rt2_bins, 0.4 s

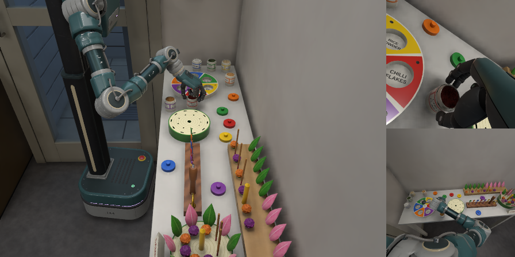R 450 -76 54, 0 -1 -100, 100 -5 0, 51, tips 15 14 124, 24 80 126, 6 79 125, -10 40 66, -22 39 60. Base. Camera 560 -1229 841, -7 76 -64, 99 10 2

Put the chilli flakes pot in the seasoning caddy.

0 128 128 125 128 128 128 143 128 129 128 128 124 128 128 128 128 128 128 128 128 128 128 128 128 128
